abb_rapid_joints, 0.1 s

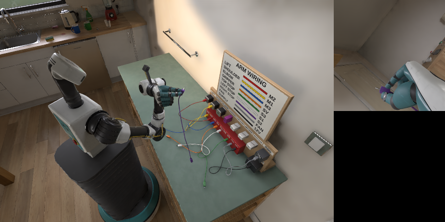R joints 43 6 128 -101 -80 95, 274 -393 567, 40 -90 18, -90 -36 24, 1, tips 17 35 125, 16 56 126, 7 45 63, -10 43 56, -22 42 51. Torso joints 350. Base. Camera -168 -726 1039, 51 47 -72, 63 -77 -6
MoveAbsJ [43.2,6.2,128.2,-101.2,-79.5,95.0], vmax, fine, tool0;
g_MoveTo 0.7;
Set_thumb [16.7,34.7,124.8];
Set_index [16.0,56.1,125.6];
Set_middle [6.7,44.7,62.8];
Set_ring [-10.1,43.2,55.5];
Set_little [-21.9,41.8,51.0];
Set_torso [349.5];
Set_base [0.0,0.0,0.0];

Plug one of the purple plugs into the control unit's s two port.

MoveAbsJ [33.8,20.8,132.4,-95.7,-83.4,101.4], vmax, fine, tool0;
g_MoveTo 0.4;
Set_thumb [19.7,65.7,110.8];
Set_index [22.0,25.1,109.6];
Set_middle [6.7,44.6,62.8];
Set_ring [-10.2,43.3,55.1];
Set_little [-22.2,41.7,51.2];
Set_base [0.0,-0.2,0.0];
